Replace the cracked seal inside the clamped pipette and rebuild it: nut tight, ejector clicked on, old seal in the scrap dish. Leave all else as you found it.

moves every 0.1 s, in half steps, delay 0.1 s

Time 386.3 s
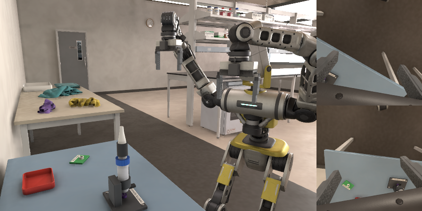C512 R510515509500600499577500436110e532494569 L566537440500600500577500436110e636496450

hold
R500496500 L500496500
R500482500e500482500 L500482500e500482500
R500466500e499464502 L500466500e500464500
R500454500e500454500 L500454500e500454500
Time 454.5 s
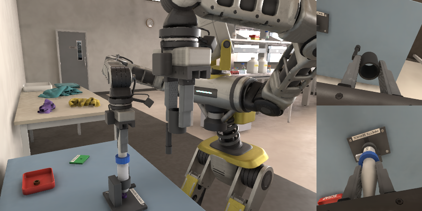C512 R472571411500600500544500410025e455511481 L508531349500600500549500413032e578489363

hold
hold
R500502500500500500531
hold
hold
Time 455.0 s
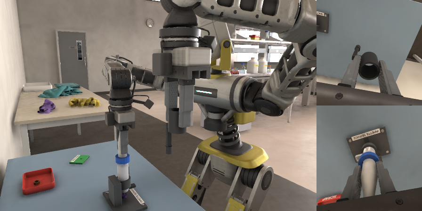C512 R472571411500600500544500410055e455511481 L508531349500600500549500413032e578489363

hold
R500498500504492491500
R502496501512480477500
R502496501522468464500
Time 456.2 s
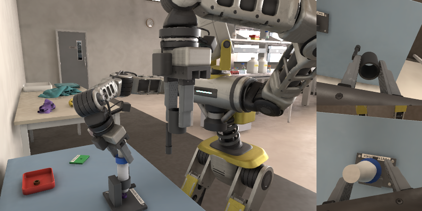C512 R473578412532586539577500437056e463527462 L508531349500600500549500413032e578489363

hold
hold
R500500500500500500473
hold
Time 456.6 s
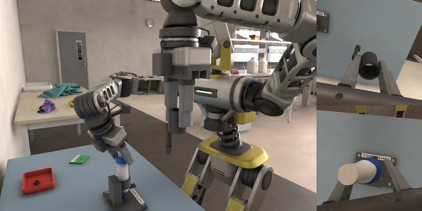C512 R473579412532587539577500437055e463527462 L508531349500600500549500413032e578489363

hold
hold
R501500498500520500500
R501500498500556500500
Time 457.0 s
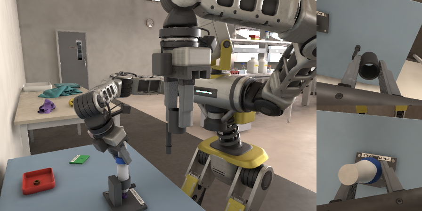C512 R473579412532587538577500436041e463527463 L508531349500600500549500413032e578489363

R502502496500586500500e456498559
R500502496500600500500
R500502496500606500500
R498502495500608500500
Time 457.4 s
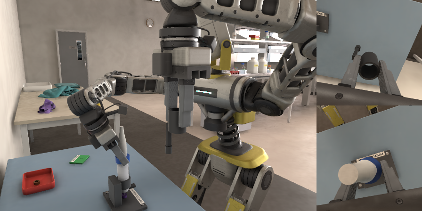C512 R473579411548587512524500403041e452526479 L508531349500600500549500413032e578489363

R498502495500610500500e466482601
R498502495500610500500
R498502495500606500500
R497502497500598500500e499450556
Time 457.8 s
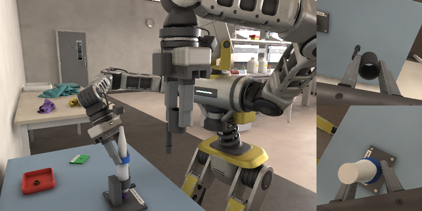C512 R473579411542587473447500415041e447522499 L508531349500600500549500413032e578489363

R497502497500590500500
R497500497500582500500
R497500497500574500500e521432498
R497500497500570500500
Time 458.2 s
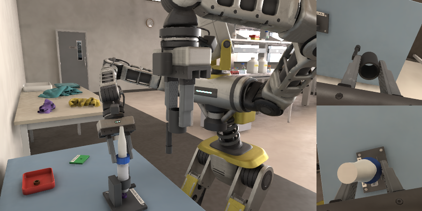C512 R472579410518587453407500464041e449508503 L508531349500600500549500413032e578489363

R496502498500568500500
R496502498500568500500e522464470
R496502498500570500500e506500472
R496502498500578500500
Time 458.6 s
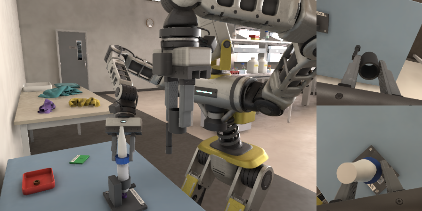C512 R472579410493587450401500514041e454500498 L509531349500600500549500413032e578490363

R496502498500588500500
R496502500501598498500
R496502500500604500500
R496502500500608500500e546496407
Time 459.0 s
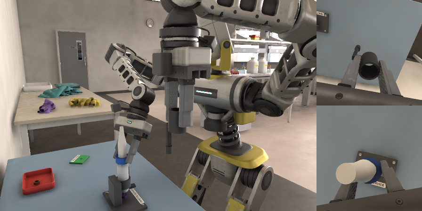C512 R471579411464587465430500571041e460498483 L508531349500600500549500413032e578489363

R497502501500610500500
R497502501500610500500
R497502501500610500500
R499502502500610500500
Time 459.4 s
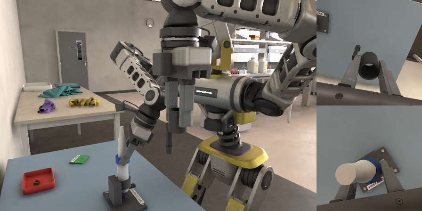C512 R471579411450587501503500600041e469501466 L508531349500600500549500413032e578489363

R499502502500610500500
R500500500500598500500
R500500500500580500500
R500500500500554500500
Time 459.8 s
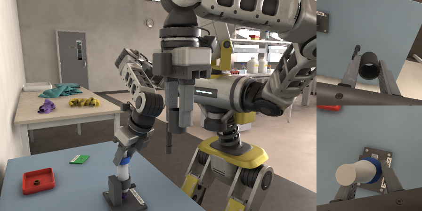C512 R471579412464586535570500571041e474508458 L508531349500600500549500413032e578489363

hold
R499500497500506500500
hold
hold
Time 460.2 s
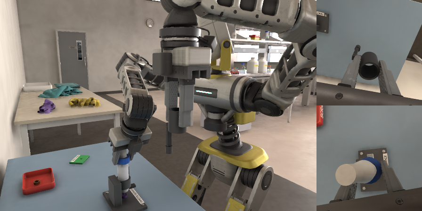C512 R471579412470586541581500558041e474509457 L508531349500600500549500413032e578489363

R499500497500486500514
R499500497500470500500
R500500500501444498500
R498498499501420498500
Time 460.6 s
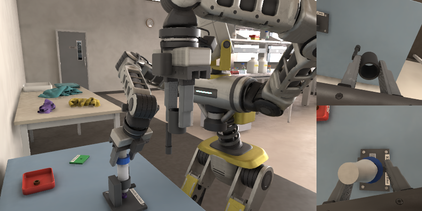C512 R471579411462586533566500575055e473507459 L508531349500600500549500413032e578489363

R499500497501402498500e482460540
R500500496500392500500
R499500497500386500500
R501500498501384498500
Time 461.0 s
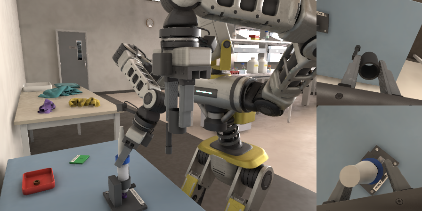C512 R471579411450586497494500600055e467499469 L508531349500600500549500413032e578489363

R503500497501384498500
R503500497500386500500e452500593
R503502499500390500500
R503500499500394500500e466510588
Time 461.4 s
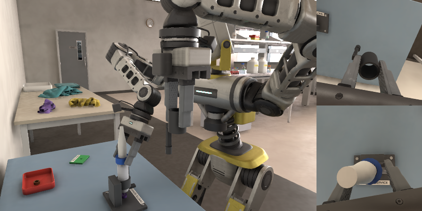C512 R471579410469587461421500562055e457499488 L508531349500600500549500413032e578490363

R503500499500406500500e476508568
R503498497500420500500
R503500497500428500500
R503502499500430500500e483532529
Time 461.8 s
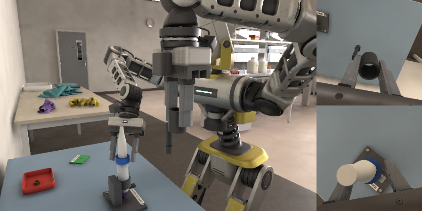C512 R472579410498587450400500504055e452503500 L508531349500600500549500413032e578489363

R502500501500430500500
R502500501500432500500
R502500501500430500500
R502500501500422500500
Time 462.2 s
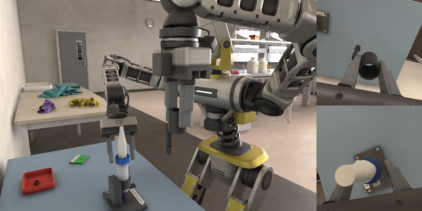C512 R472579410522587456410501456055e448513503 L508531349500600500549500413032e578489363

R502500501500414500500
R504502502499406502500e500540450
R504502502497394501500
R503500503498386499500
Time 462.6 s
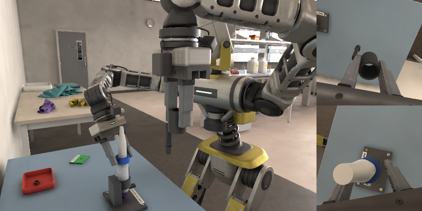C512 R473579411545587480459500409055e448523493 L508531349500600500549500413032e578490363

R500500504500384500500
R500500504500384500500e545508389
R500500504500384500500
R498500504499394502500
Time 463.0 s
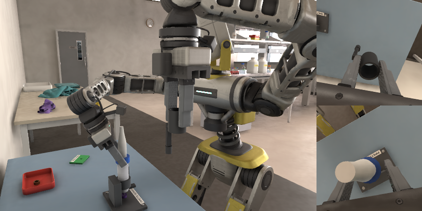C512 R473579411546586521542500409055e457526471 L508531349500600500549500413032e578489363

R497502503499414502500
R497500503499442502500
R497500501500472500500
hold
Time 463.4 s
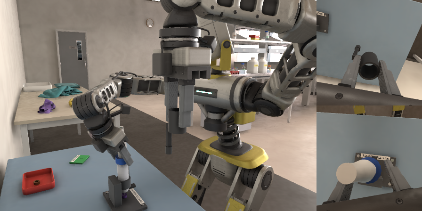C512 R473579412532586539578499437055e464526462 L508531349500600500549500413032e578489363

hold
hold
R500500500499502502474
hold
R500500500500500500500
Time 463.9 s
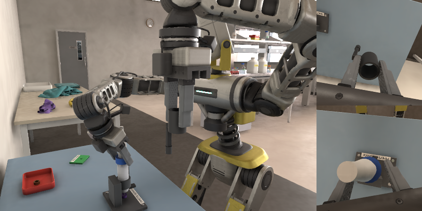C512 R472579412532587538577500436042e464526462 L508531349500600500549500413032e578489363

hold
R500500500500516500500
R503502499500552500500
R503502499500584500500e455500563
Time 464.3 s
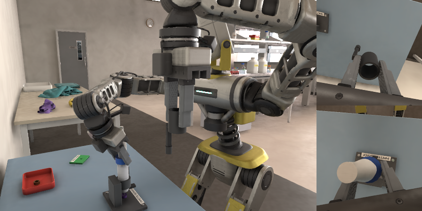C512 R472579412535587536571500430042e461527465 L508531349500600500549500413032e578489363

R502502496500604500500
R502502496500616500500
R502502496500620500500e453484611
R500502496502618501500
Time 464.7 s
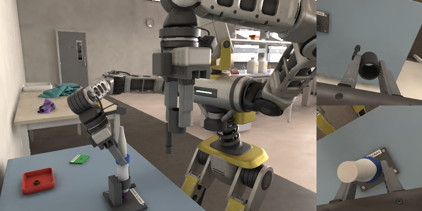C512 R473579411550587500500500400042e450525486 L508531349500600500549500413032e578489363

R500502496502616501500
R500502496500608500500e494452574
R500502496500594500500
R498502495500584500500
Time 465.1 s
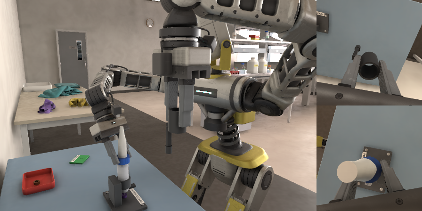C512 R472579411534587464427500432042e448516502 L508531349500600500549500413032e578489363

R498502495500578500500e519432506
R498502495500572500500
R498502495498566499500
R497502497500564500500
